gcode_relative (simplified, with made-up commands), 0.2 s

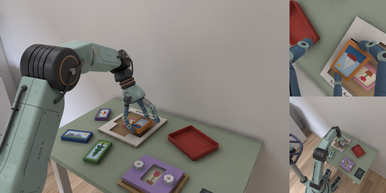R 523 11 62, -2 -46 -89, 3 89 -46, 99, tips 0 -64 147, 47 28 148, -47 27 148. Base. Camera -83 -428 534, 73 52 -44, 57 -82 -4

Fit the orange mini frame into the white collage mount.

G91 G1 X-0.2 Y-0.9 Z-1.5 A0.0 B0.0 C0.0 S84.1
